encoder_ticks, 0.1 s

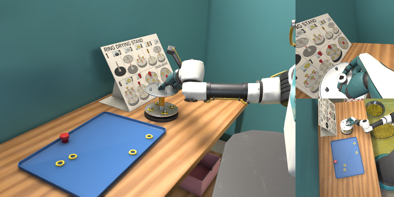R joints -9 49 101 -9 -62 138, 465 -561 129, 74 -10 -66, -10 -99 3, 11, tips 16 29 124, 16 65 125, 6 45 62, -10 43 56, -22 42 51. Torso joints 356. Base. Camera 137 380 502, 36 -85 -39, -92 -39 0
1946,2607,3197,1947,1337,3616,11,16,29,124,16,65,125,6,45,62,-10,43,56,-22,42,51,356,0,0,2048

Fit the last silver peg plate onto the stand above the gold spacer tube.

1949,2594,3187,1936,1346,3613,0,19,61,110,21,33,111,6,45,63,-10,43,56,-22,42,51,356,0,0,2048
